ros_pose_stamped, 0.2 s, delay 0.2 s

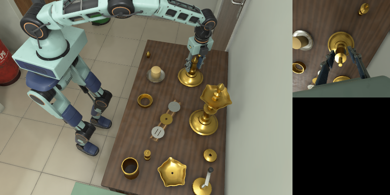R 651 237 95, -1 0 -100, 77 64 0, 52. Base. Camera 676 -526 932, -19 51 -84, 94 34 -1
pose: {position: {x: 0.6505, y: 0.2372, z: 0.0951}, orientation: {x: -0.427, y: -0.904, z: -0.001, w: 0.004}}
gripper: {position: 0.0520}
base: {forward: 0.0000, left: 0.0000, turn_left: 0.000}

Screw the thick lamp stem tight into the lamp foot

pose: {position: {x: 0.6506, y: 0.2380, z: 0.0952}, orientation: {x: -0.083, y: -0.997, z: 0.001, w: 0.000}}
base: {forward: 0.0000, left: 0.0001, turn_left: 0.000}
